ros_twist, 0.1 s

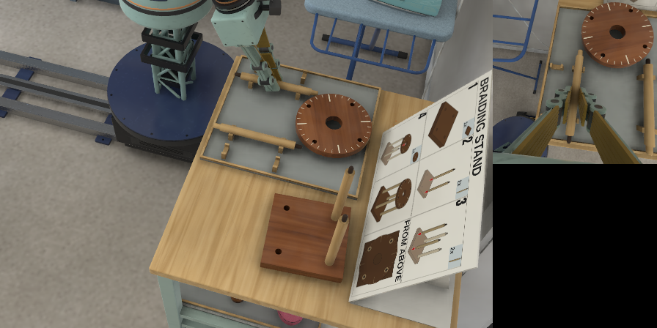R 391 427 42, -5 37 -93, 100 1 -5, 16. Camera 1318 610 1092, -54 -14 -83, -29 96 3

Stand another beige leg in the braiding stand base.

twist: {linear: {x: 0.019, y: 0.006, z: 0.142}, angular: {x: 0.01, y: -0.09, z: 0.09}}
gripper: {position: 0.000}
